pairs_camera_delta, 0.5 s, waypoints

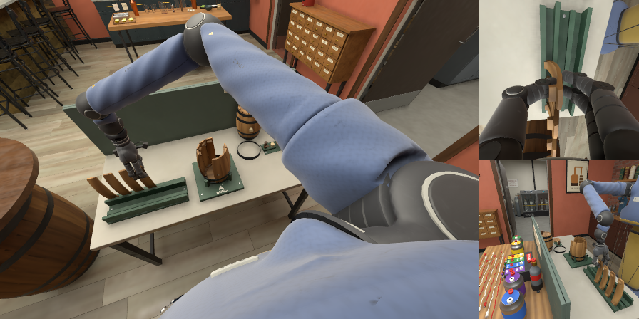R -465 64 838, 6 74 67, 32 62 -71, 3, tips 0 -13 176, 15 12 177, -15 12 177. Base. Camera 890, 0 -62 -79

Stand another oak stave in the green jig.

position x=+2 y=-41 z=-47 rotation rx=-0.3 ry=+0.3 rz=+0.2 grip=-3 thumb thumb_x=+0 thumb_y=+21 thumb_z=-11 index index_x=+0 index_y=-17 index_z=-7 middle middle_x=+0 middle_y=-17 middle_z=-7 | base forward=+0 left=+0 turn_left=+0.0
